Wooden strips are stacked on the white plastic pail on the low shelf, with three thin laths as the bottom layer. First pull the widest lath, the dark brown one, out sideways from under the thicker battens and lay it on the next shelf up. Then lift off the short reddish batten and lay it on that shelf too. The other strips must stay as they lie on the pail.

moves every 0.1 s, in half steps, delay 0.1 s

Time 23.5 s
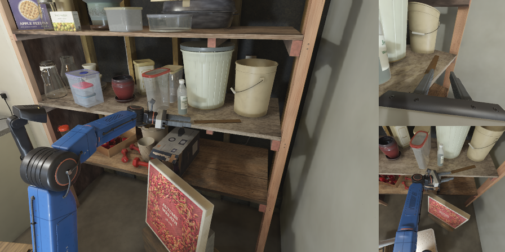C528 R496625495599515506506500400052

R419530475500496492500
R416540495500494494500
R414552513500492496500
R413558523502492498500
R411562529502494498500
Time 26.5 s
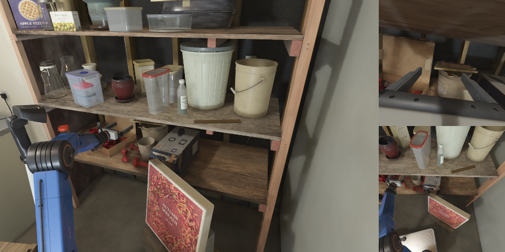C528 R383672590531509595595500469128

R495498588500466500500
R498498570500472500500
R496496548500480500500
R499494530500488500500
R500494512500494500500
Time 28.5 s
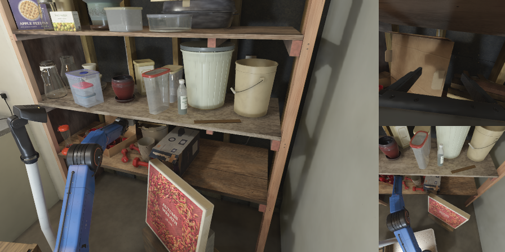C528 R384676636506511599600500494128

hold
hold
hold
R508496494
R518496491
R530494489
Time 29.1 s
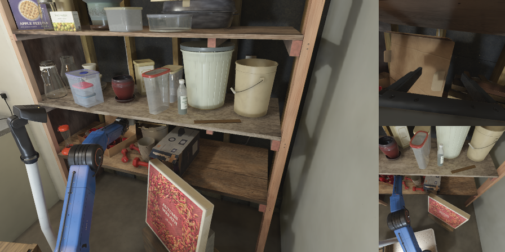C528 R385676637506510599600500494128

R536496487
R543496483
R541494483
R541494483
R541498485
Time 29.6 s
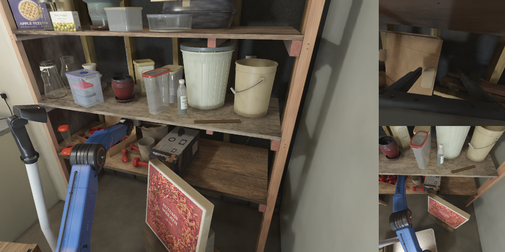C528 R395675634506510599600500494128

R532496487
R522494487
R509494476
R497492462
R490488440
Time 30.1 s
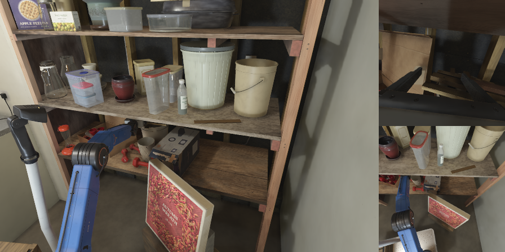C528 R402676630506510599600500494128

R493486424
R496486428
R498490446
R497494470
hold
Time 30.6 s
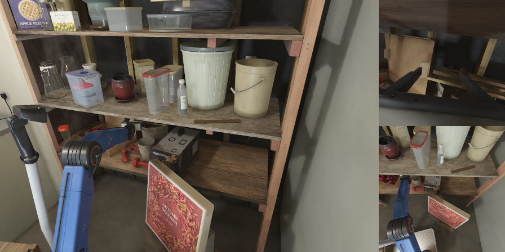C528 R401674613506510599600500494128

hold
hold
hold
R506496492500500496460
R519494485498502490460
R537492471499504482460
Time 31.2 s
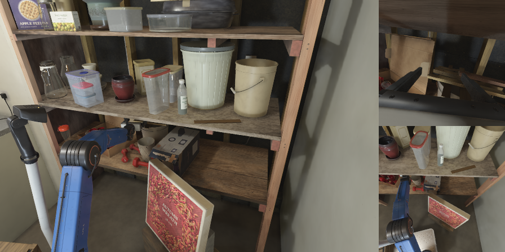C528 R401674612506510599600499494128

R549492460497504474500
R560492454495506468460
R562492454495508464460
R555496464493508464460
R549496472491510464460
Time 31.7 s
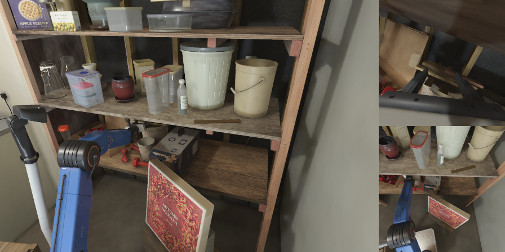C528 R416673602514511598595472489086

R545498477491510462460
R543500481491510462480
R541500483491508464500
R539498483489508464500
R539498481489510462500
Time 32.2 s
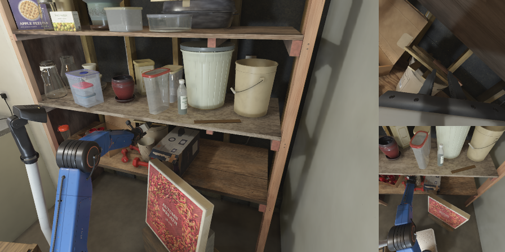C528 R426674598524512596582444486027

R539498483491510462500
R538500487491508464500
R538500491489508464500
R538498495487508464500
R538500501485508463500
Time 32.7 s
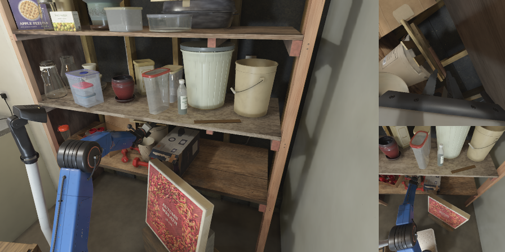C528 R437674594535511593558419487027

R538500505485506463500
R538500507485506463500
R538500507485506463500
R536500509485506465500
R536498511485506467500
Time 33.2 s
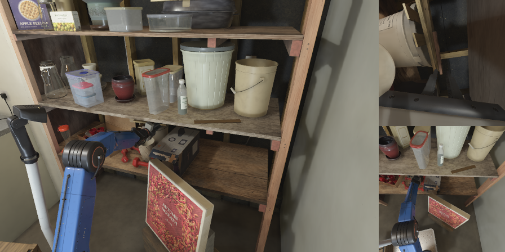C528 R447676596544510589528404497027

R534500513487506470500
R531504517491504476500
R525506519493504484500
R517506519496502492500
R510500514
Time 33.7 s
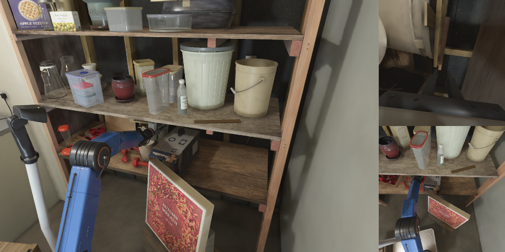C528 R456678601550509586504400507027

R504498506500500498500
hold
R498496498
hold
R500496500500500500503
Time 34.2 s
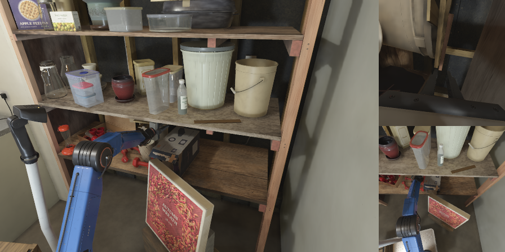C528 R458678602550508586503400508027

R506496508
R513498518502500502500
R525500531
R531498539502498502500
R529500541
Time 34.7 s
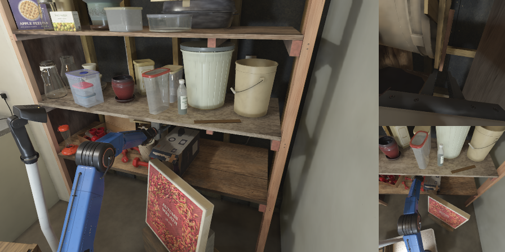C528 R462679607550508586504400507030

R525498537
R521500535
R519498533
R513498526
R507494516
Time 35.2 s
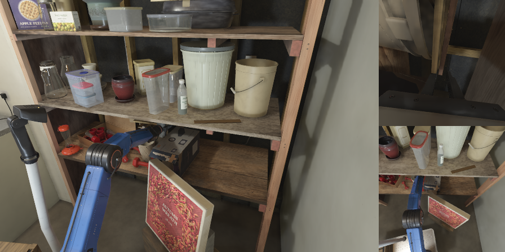C528 R468680616549508587505400507030

R502496508
hold
hold
R498494498500500500470
hold
hold
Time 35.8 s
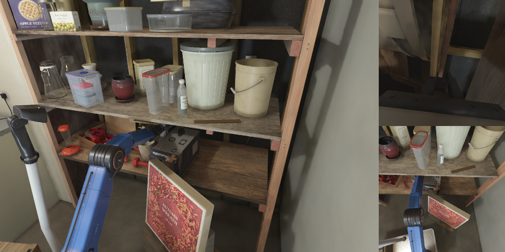C528 R469680619549508587505400507030

hold
hold
hold
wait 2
R498490498
R498484496
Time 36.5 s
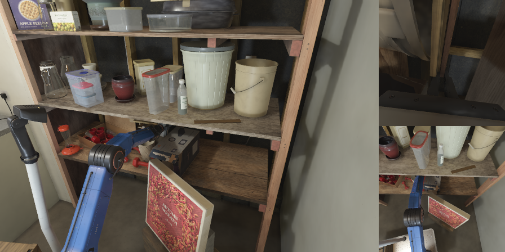C528 R469680619549508587505400507013

R494478492
R490476488
R490478488
R492482488
R494488492
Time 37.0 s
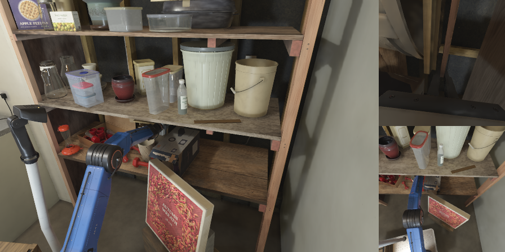C528 R468676617549508587505400507013

hold
hold
hold
R494494492
R489494484
R479492469
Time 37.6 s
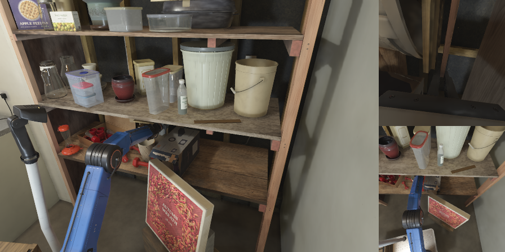C528 R467675616549508587505400507013

R471492457
R462488441
R456490429
R453488420
R451490416
